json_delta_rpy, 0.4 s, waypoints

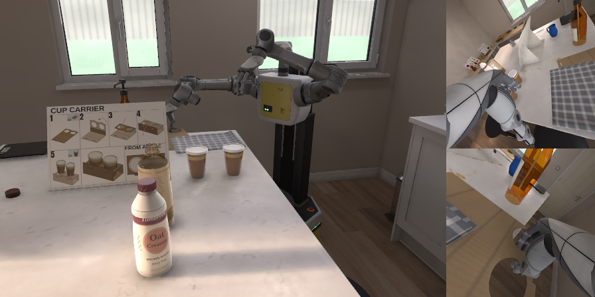R 748 -269 6, 0 1 -100, 90 -43 -1, 30, tips 15 26 134, 26 72 135, 6 72 135, -11 43 72. L 649 196 269, 0 0 -100, -100 0 0, 104, tips 9 10 133, 25 -112 135, 6 -113 135, -11 -113 131. Base. Camera 1779 1104 540, -69 -64 -35, -68 74 -1

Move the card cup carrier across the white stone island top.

{"right": {"position": {"x": 0.0, "y": 0.0, "z": 0.1}, "grip": 0.21, "thumb": {"thumb_x": 0.1, "thumb_y": 3.3, "thumb_z": -0.4}, "index": {"index_x": 0.0, "index_y": -6.4, "index_z": 0.1}, "middle": {"middle_x": 0.0, "middle_y": -6.5, "middle_z": 0.1}, "ring": {"ring_x": 0.0, "ring_y": 0.0, "ring_z": 0.1}}, "left": {"rotation": {"roll": -0.1, "pitch": 0.0, "yaw": 0.0}}, "base": {"forward": -0.1, "left": 0.1, "turn_left": 0.0}}
